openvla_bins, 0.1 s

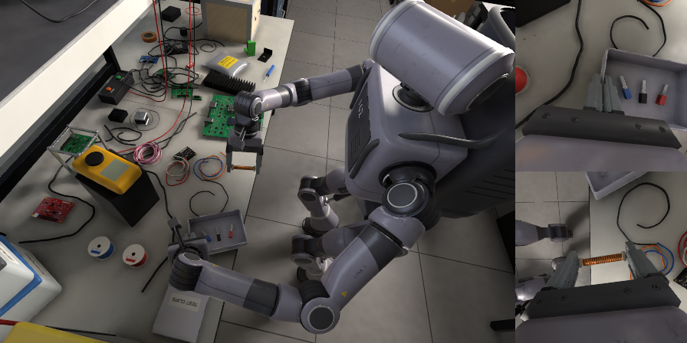R -44 -11 817, -8 80 59, -100 -6 -6, 79. L -193 194 749, -21 -8 97, 97 -17 20, 6. Camera 1536, 7 -56 -82

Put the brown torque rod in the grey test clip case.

128 128 127 131 128 128 187 131 118 129 127 131 131 0
